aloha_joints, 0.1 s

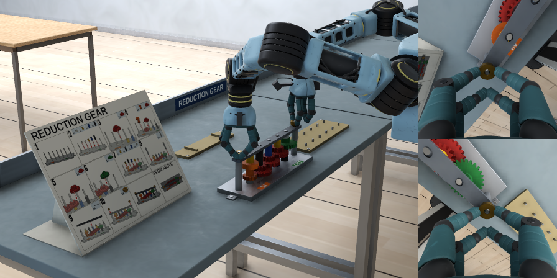R joints 104 32 -109 101 100 -77 109, 462 -100 124, 0 0 -100, 73 -68 0, 17, tips 18 -17 130, 19 16 131, -19 5 126, -19 -5 126. L joints -53 132 43 108 -72 67 -102, 463 246 124, 0 1 -100, -85 -53 -1, 17, tips 19 17 130, 19 -17 131, -19 -5 126, -19 5 126. Torso joints 708. Base. Camera -384 1598 733, 54 -77 -34, -82 -57 0
[-0.931, 2.301, 0.746, 1.878, -1.258, 1.165, -1.788, 0.16, 0.019, 0.017, 0.130, 0.019, -0.017, 0.131, -0.019, -0.005, 0.126, -0.019, 0.005, 0.126, 1.820, 0.561, -1.898, 1.764, 1.743, -1.348, 1.903, 0.15, 0.018, -0.017, 0.130, 0.019, 0.016, 0.131, -0.019, 0.005, 0.126, -0.019, -0.005, 0.126, 0.708, 0.000, 0.000, 0.000]

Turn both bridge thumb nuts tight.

[-0.928, 2.297, 0.746, 1.880, -1.258, 1.167, -1.794, 0.02, 0.019, -0.011, 0.115, 0.021, 0.025, 0.103, -0.019, 0.022, 0.108, -0.019, -0.021, 0.107, 1.824, 0.567, -1.897, 1.773, 1.741, -1.345, 1.935, 0.02, 0.019, 0.013, 0.114, 0.019, -0.026, 0.101, -0.019, -0.023, 0.105, -0.019, 0.024, 0.105, 0.709, 0.000, 0.000, 0.000]
